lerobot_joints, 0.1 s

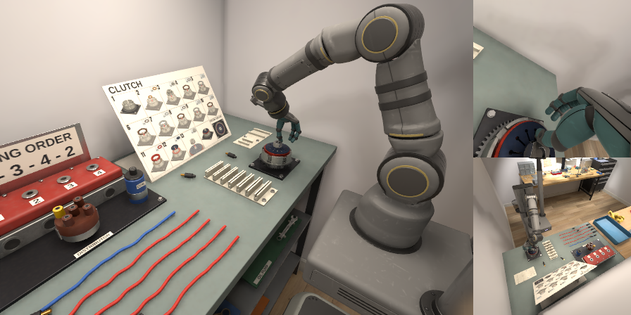R joints 4 19 -8 107 -34 71 126, 398 -172 88, 1 0 -100, -52 -85 0, 26, tips 16 24 104, 20 63 105, 6 63 105. Torso joints 493. Base. Camera 121 536 452, 48 -71 -51, -82 -57 3
{"j1.pos": 4.5, "j2.pos": 19.0, "j3.pos": -7.7, "j4.pos": 106.9, "j5.pos": -34.1, "j6.pos": 71.5, "j7.pos": 125.8, "grip.pos": 33, "thumb_x.pos": 16.3, "thumb_y.pos": 24.0, "thumb_z.pos": 103.5, "index_x.pos": 20.4, "index_y.pos": 63.1, "index_z.pos": 105.1, "middle_x.pos": 5.6, "middle_y.pos": 62.8, "middle_z.pos": 105.1, "t1.pos": 492.9, "forward.pos": 0.0, "left.pos": 0.0, "turn_left.pos": 0.0}

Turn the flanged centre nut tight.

{"j1.pos": 3.9, "j2.pos": 17.4, "j3.pos": -7.5, "j4.pos": 109.3, "j5.pos": -34.2, "j6.pos": 71.2, "j7.pos": 126.6, "grip.pos": 38, "thumb_x.pos": 8.3, "thumb_y.pos": 19.4, "thumb_z.pos": 103.5, "index_x.pos": 20.4, "index_y.pos": 63.2, "index_z.pos": 105.1, "middle_x.pos": 5.5, "middle_y.pos": 63.0, "middle_z.pos": 105.2, "t1.pos": 492.8, "forward.pos": 0.0, "left.pos": 0.1, "turn_left.pos": 0.0}
